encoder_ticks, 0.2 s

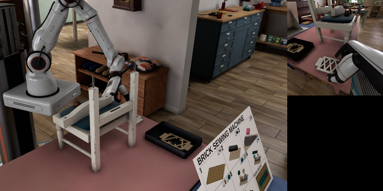R joints -34 22 130 140 -70 37, 516 50 769, 56 -15 -81, -26 -97 0, 58, tips 21 12 176, 21 121 178, 9 62 106, -14 57 94, -30 56 85. Torso joints 410. Base. Camera 955 -1099 1460, -26 86 -44, 95 31 5
1663,2299,3526,3637,1250,2470,58,21,12,176,21,121,178,9,62,106,-14,57,94,-30,56,85,410,0,0,2048

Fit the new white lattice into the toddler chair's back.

1664,2307,3525,3631,1255,2475,58,21,13,176,21,121,178,8,62,106,-14,57,94,-30,56,85,410,0,0,2048
